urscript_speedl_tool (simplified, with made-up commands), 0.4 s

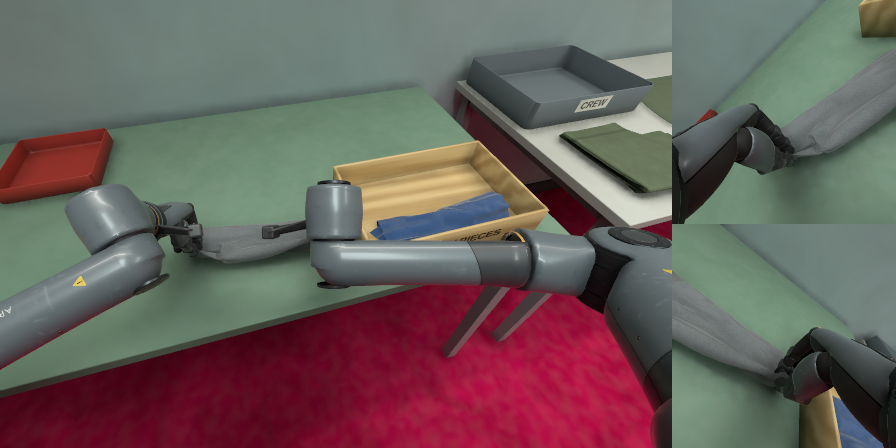R -32 479 392, -1 100 5, -10 -5 99, 0, tips 17 39 122, 24 53 124, 6 53 123, -13 49 121. L -274 478 363, 0 100 -1, 13 -1 -99, 0, tips 16 -39 125, 24 -52 125, 6 -52 125, -13 -47 121. Base. Head 0 49. Camera 536, 0 75 66, 100 0 0

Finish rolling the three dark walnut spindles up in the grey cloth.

right: speedl(in_tool([0.000, 0.000, 0.000, 0.00, 0.00, 0.00]), a=5)
right: rq_move(255)
right: set_thumb([0.000, 0.000, 0.000])
right: set_index([0.000, 0.000, 0.000])
right: set_middle([0.000, 0.000, 0.000])
right: set_ring([0.000, 0.000, 0.000])
left: speedl(in_tool([-0.011, 0.016, -0.004, 0.00, 0.00, 0.00]), a=5)
left: rq_move(255)
left: set_thumb([0.000, 0.000, 0.000])
left: set_index([0.000, 0.000, 0.000])
left: set_middle([0.000, 0.000, 0.000])
left: set_ring([0.000, 0.000, 0.000])
set_base([0.000, 0.000, 0.000])
set_head([0.00, 0.00])
